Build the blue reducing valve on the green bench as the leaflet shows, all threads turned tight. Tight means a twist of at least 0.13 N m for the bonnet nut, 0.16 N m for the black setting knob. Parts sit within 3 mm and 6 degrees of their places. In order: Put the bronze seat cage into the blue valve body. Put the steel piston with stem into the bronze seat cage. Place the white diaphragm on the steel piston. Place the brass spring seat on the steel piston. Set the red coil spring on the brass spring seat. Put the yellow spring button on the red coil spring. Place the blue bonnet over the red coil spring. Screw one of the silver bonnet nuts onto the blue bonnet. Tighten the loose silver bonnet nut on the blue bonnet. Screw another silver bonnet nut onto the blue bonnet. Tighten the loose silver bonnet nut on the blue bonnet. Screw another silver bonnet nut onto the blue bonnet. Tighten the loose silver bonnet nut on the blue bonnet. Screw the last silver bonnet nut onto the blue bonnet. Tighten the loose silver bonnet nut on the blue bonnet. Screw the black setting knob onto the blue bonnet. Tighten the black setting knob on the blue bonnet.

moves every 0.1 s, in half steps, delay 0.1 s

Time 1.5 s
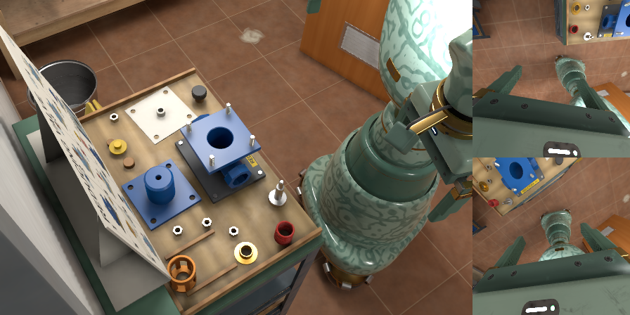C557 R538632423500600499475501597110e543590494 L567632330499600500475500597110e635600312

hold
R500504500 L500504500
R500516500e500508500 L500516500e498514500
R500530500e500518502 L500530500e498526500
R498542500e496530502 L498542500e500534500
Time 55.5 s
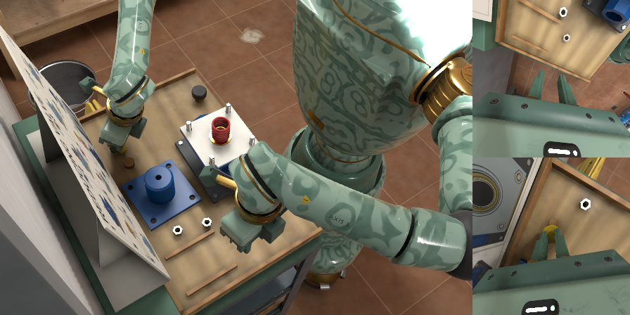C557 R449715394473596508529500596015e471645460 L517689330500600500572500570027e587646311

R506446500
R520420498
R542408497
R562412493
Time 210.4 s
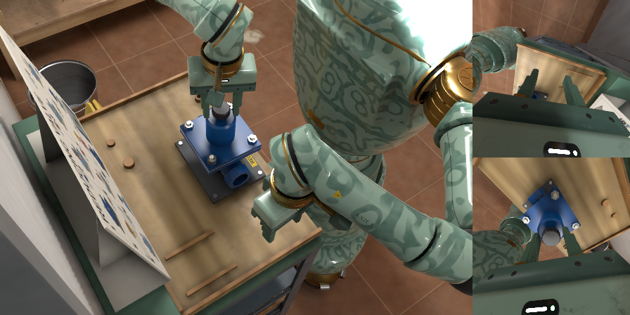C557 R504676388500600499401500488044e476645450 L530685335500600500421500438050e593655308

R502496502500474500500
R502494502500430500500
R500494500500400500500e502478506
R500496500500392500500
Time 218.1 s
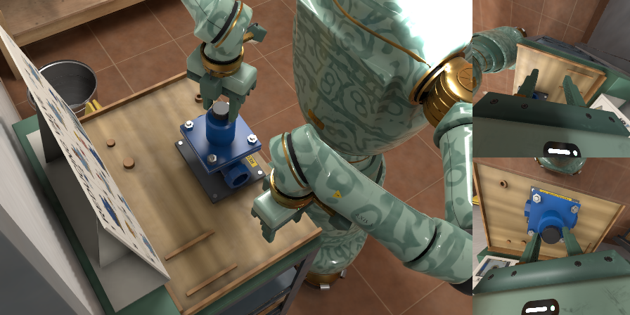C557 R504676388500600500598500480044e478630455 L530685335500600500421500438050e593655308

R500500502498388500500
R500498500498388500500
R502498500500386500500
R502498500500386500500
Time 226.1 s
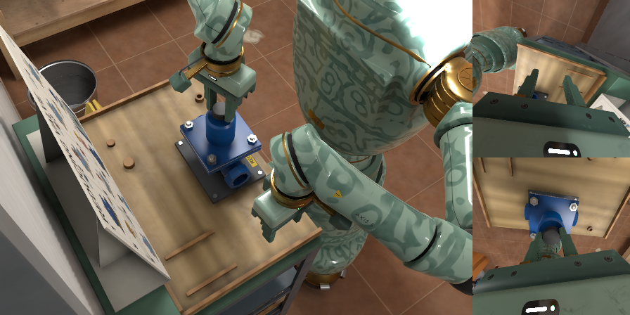C557 R504676388500600499422500563033e481623457 L530685335500600500421500438050e593655308

R500500502500592500500
R500500502500612500500e494514496
R500500500500612500500
R500500500500612500500
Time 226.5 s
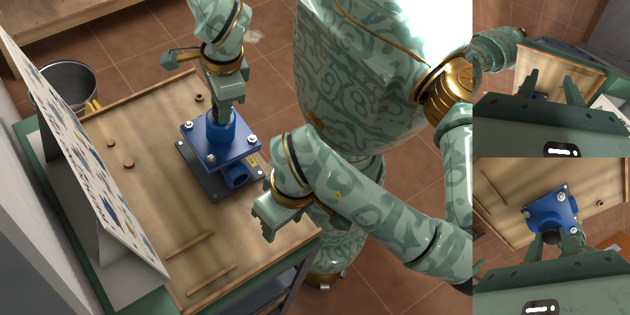C557 R504676388500600499488501599033e480625456 L530685335500600500421500438050e593655308

R502500500500614500500
R502500500500614500500
R500500500500614500500
R500500500500614500500
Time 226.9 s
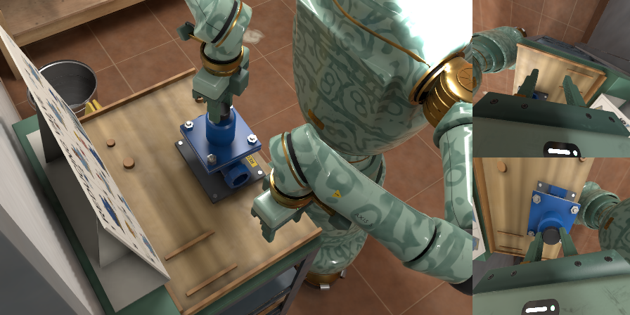C557 R504676388500600499576500566033e479627456 L530685335500600500421500438050e593655308

R500500498500614500500
R500500498500614500500
R500500498500614500500
R500500498500612500500e494520492
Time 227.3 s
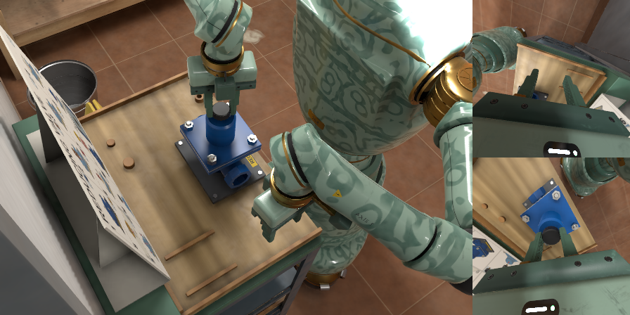C557 R504676388500600499600500496033e478629456 L530685335500600500421500438050e593655308

R500500498500614500500
R500500498500614500500
R500500498500614500500
R498500498500614500500
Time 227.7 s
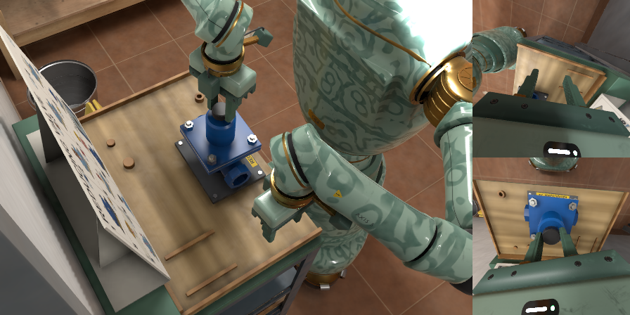C557 R505676388500600499552499414033e477633454 L530685335500600500421500438050e593655308

R498500498500612500500
R498500498500612500500
R498500500500612500500
R498500500500614500500
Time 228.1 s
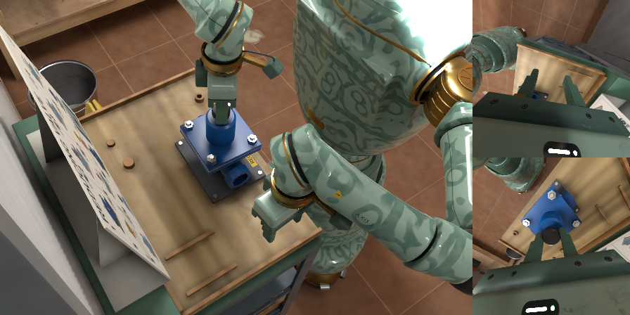C557 R505676388500600499468499405033e476636453 L530685335500600500421500438050e593655308

R498500500502616500500e496528490
R498500500502614500500
R500500500500612500500
R500500500500614500500
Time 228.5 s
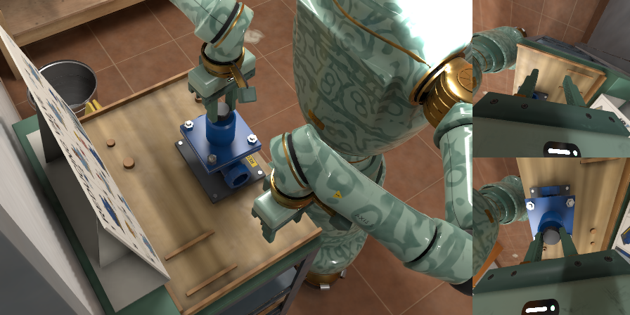C557 R504676388500600499412500453033e476642452 L530685335500600500421500438050e593655308

R500500502500606500510
R500500502500566500500
hold
hold
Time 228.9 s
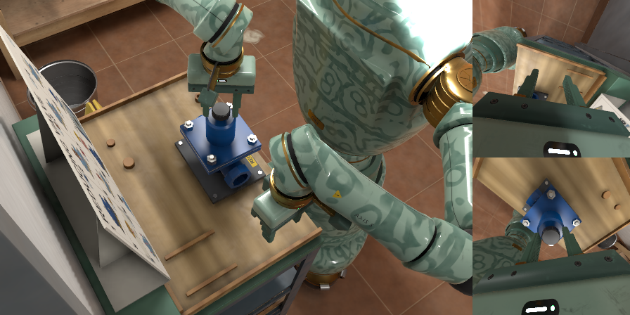C557 R504676388500600499400500502043e475645451 L530685335500600500421500438050e593655308

R502500500500500500500
hold
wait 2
R500498502500454500500
R500498502500408500500
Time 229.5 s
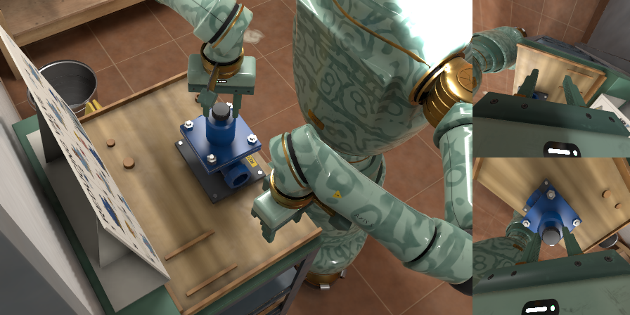C557 R504676388500600500400500498043e475644451 L530685335500600500421500438050e593655308

R500498500500394500500
R502498500500392500500
R502498500500394498500
R500498502498392498500
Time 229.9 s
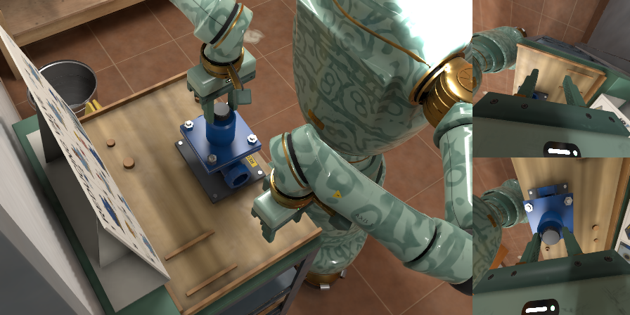C557 R504676388500600500433500426043e476638452 L530685335500600500421500438050e593655308

R500500502498392500500
R500498502500394500500e502490504
R502498500500394500500
R502500500498394500500
